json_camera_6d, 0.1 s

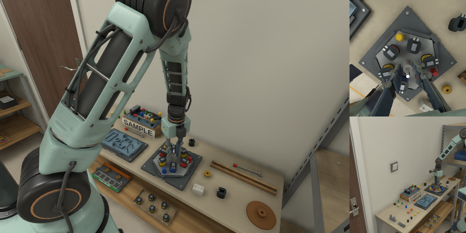R -5 158 773, -6 82 56, 86 -24 44, 30. Base. Camera 1467, 6 -82 -56
{"arm": {"position": [-0.005, 0.158, 0.773], "rotation": [-0.499, -0.513, 0.698, 0.865, -0.242, 0.440], "gripper": 0.030}, "base": [0.000, 0.000, 0.000]}

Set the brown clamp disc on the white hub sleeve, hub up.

{"arm": {"position": [-0.005, 0.155, 0.771], "rotation": [-0.499, -0.514, 0.698, 0.865, -0.242, 0.440], "gripper": 0.030}, "base": [0.000, 0.000, 0.000]}
